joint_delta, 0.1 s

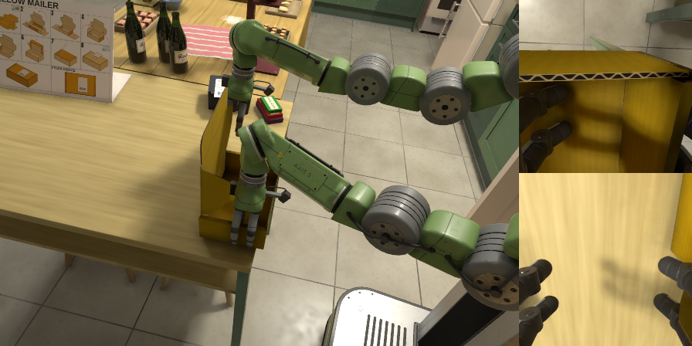R joints 0 49 27 26 42 -121 -58, 700 -199 891, 7 1 -100, -16 99 0, 90, tips 18 -53 147, 18 53 147, -18 52 147, -18 -52 147. L joints -17 8 63 28 37 -129 -20, 553 98 804, -2 17 -99, -15 97 17, 61, tips 18 39 146, 18 -38 146, -18 -38 146, -18 39 146. Torso joints 643. Base. Camera 401 626 1538, 18 -69 -70, -94 -33 9

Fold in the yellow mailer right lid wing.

R498376618550539444537501t500500500i500500500m500500500r500500500 L491515467491471515504514t500499500i500485502m500483501r500499500 T499 B500500500
